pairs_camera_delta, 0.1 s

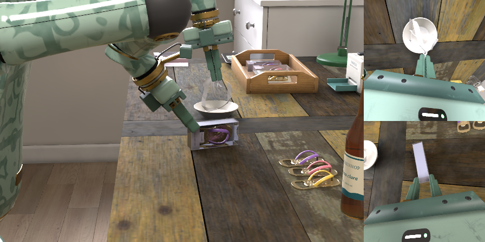R 17 4 1249, 57 70 43, 32 29 -90, 25. L 81 -107 1430, 20 96 21, 97 -17 -18, 2. Camera 1196, -1 -95 -30

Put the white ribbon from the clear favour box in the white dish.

R: position x=+0 y=+0 z=+0 rotation rx=+0.1 ry=+0.0 rz=-0.1 grip=-7 | L: position x=+11 y=+12 z=+3 rotation rx=-0.3 ry=+0.1 rz=-0.3 grip=+3
